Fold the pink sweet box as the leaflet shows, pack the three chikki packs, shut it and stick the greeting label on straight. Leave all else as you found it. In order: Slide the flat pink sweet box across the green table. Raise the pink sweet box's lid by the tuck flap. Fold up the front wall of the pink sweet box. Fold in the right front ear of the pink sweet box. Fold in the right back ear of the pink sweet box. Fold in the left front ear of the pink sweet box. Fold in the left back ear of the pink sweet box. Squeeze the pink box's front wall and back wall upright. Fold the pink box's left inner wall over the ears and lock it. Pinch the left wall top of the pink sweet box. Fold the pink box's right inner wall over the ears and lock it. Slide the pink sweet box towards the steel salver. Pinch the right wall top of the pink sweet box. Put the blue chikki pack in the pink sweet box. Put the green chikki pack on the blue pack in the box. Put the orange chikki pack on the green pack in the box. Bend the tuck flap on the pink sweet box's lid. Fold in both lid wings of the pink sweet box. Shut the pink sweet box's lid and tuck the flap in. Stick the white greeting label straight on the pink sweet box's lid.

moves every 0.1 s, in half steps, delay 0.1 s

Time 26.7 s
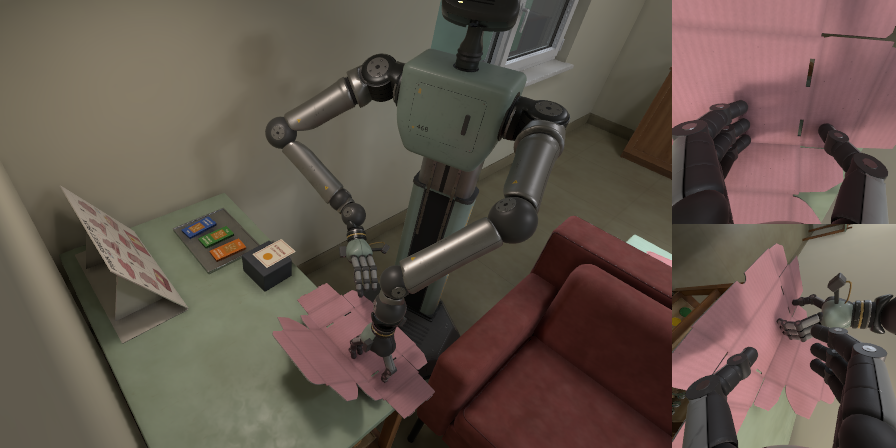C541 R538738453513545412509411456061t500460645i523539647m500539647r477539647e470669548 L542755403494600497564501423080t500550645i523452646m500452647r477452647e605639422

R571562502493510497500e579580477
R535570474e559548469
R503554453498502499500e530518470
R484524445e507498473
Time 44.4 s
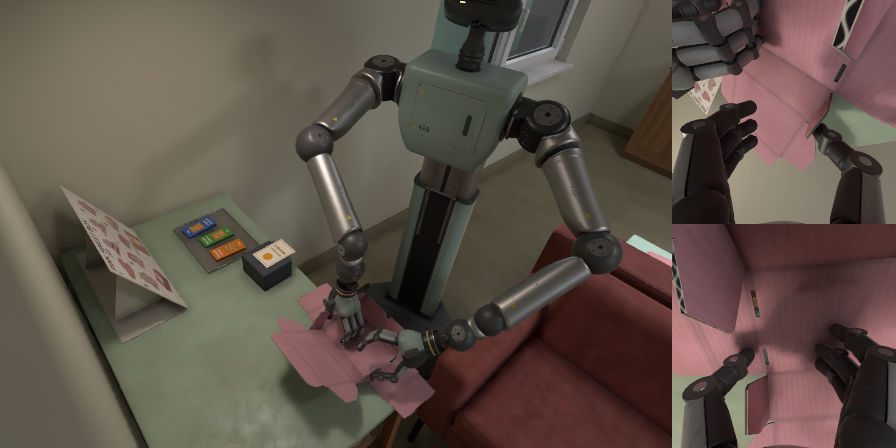C541 R518755433494600496564500423070t500456644i523558645m500543646r477545647e495642491 L538738396413549496539564433063t500542645i523461647m500461646r477461646e659659422

Rt500496501 L444508528520488498500t500497500
Rt500496500i500491501 L443520517527492492500
Rm500504500 L455526509529496488500
Rr500501500 L472524503521500492500
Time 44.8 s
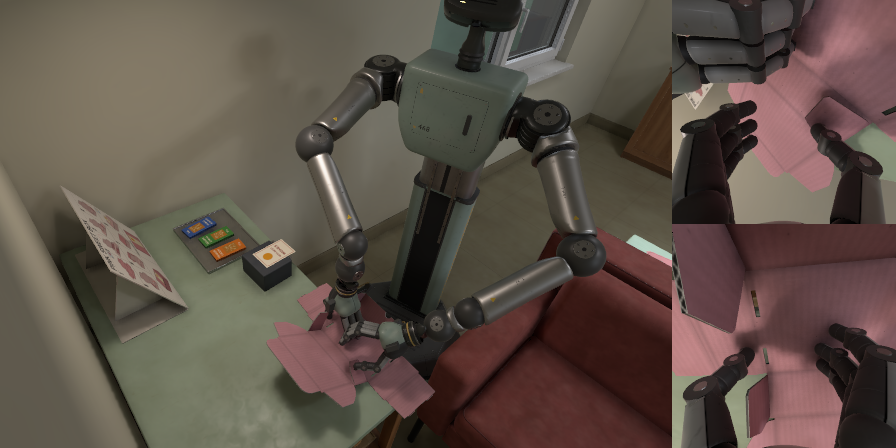C541 R518755433494600496564500423070t500456645i523558645m500543646r477547647e495642491 L526740401415552499545572448062t500540645i523461647m500461646r477461646e651661422

L501504498500502500500
Rt500495501 L535476489472504510500
L560468471462506512500
L564484451471512507500t500501500
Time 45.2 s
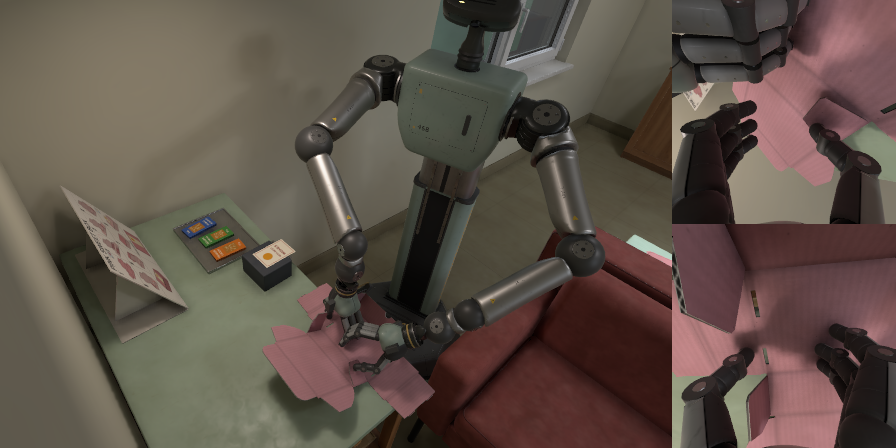C541 R518755433494600496564500423070t500456644i523558645m500544646r477547647e495641491 L530739400414551496543569442060t500539645i523461647m500461646r477461646e651661422

L547498452484512502500
L521500472
Lt500501500
hold
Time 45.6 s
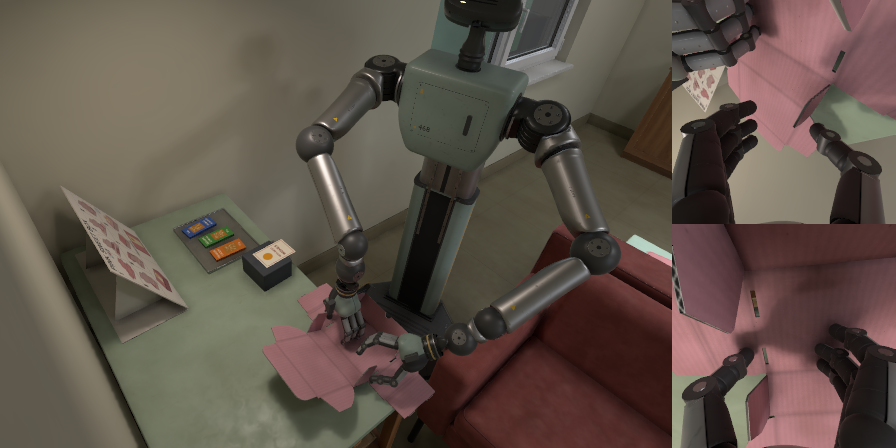C541 R518755433494600496564501423070t500455644i523557645m500544646r477547647e495642491 L538738392413549497538563433061t500540645i523461647m500461646r477461646e658659421

hold
L499500502
hold
L497500503
L497500503
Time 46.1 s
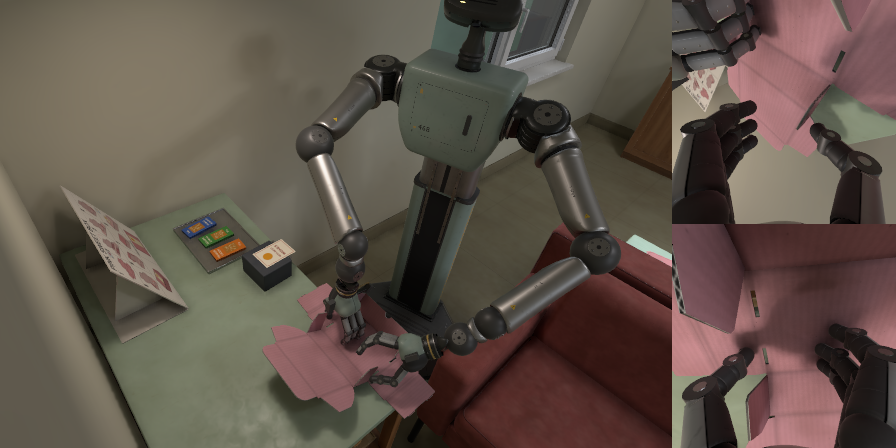C541 R518755433494600496564501423070t500455645i523557645m500544646r477547647e495642491 L538738392413549496538563433061t500540645i523461647m500461646r477461646e658659421

hold
hold
L501492513497504466500t500502500i500499500m500499500r500499500e480450476
L507484525495510435500t500506500i500495500m500495500r500495500e453410458
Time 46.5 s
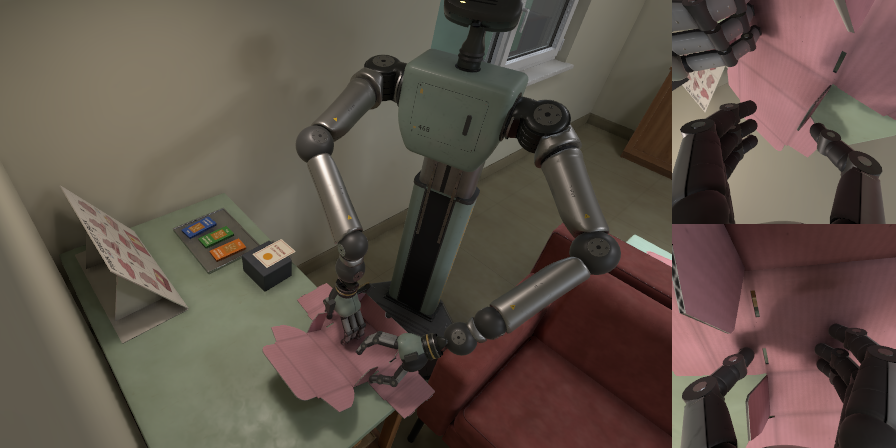C541 R518755433494600496564501423070t500455645i523557645m500544646r477547647e495642491 L538739393414551497540563433061t500540645i523461647m500461646r477461646e658659421

L506474527492512423500t500509500i500492500m500492500r500492500
L510482528492510418500t500508500i500492500m500492500r500492500
L509478525492510418500i500495500
L509486525493510421500
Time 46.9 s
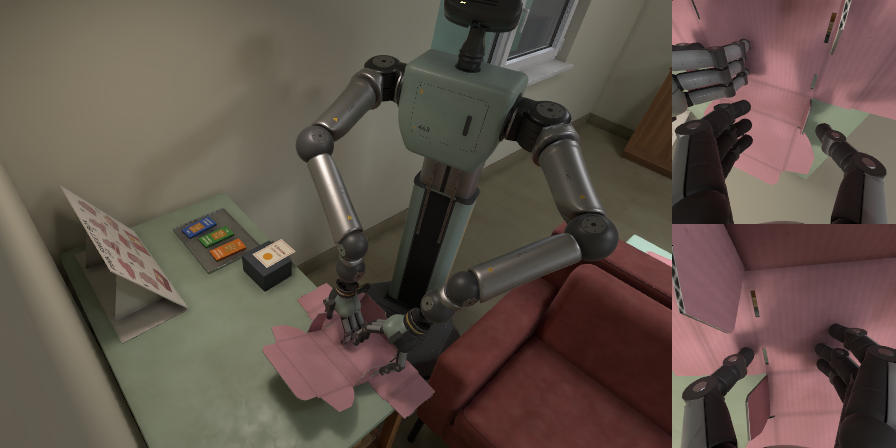C541 R518755433494600496564501423071t500455645i523557645m500544646r477547647e495642491 L540735399454589499561530426076t500548645i523453647m500454647r477454647e643640414

L507518520495506437500
L504554517496504455500
L502580510498502475500
L500586504498502490500e448546530
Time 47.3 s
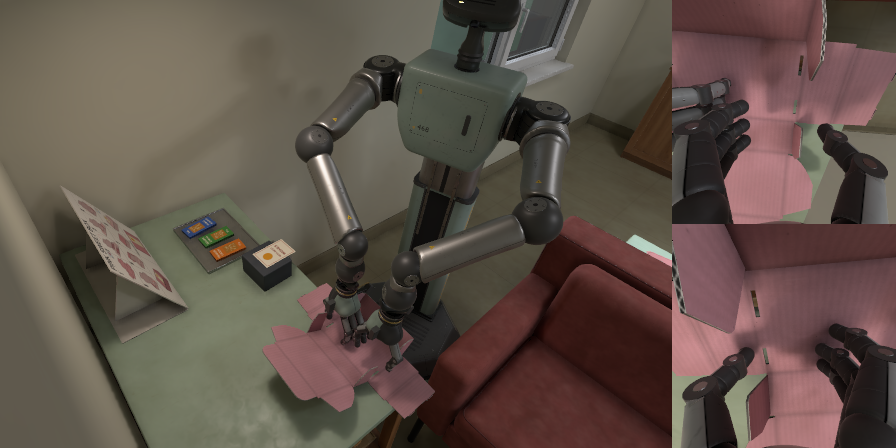C541 R518755433494600496564501423071t500456645i523558645m500544646r477547647e495642491 L542742402492600497564503423079t500549645i523452647m500452646r477452646e614635418

L502574501494500498500
R494518513 L497554501493500497500
R492484514500500500500 L497530503
R493442512498500499500
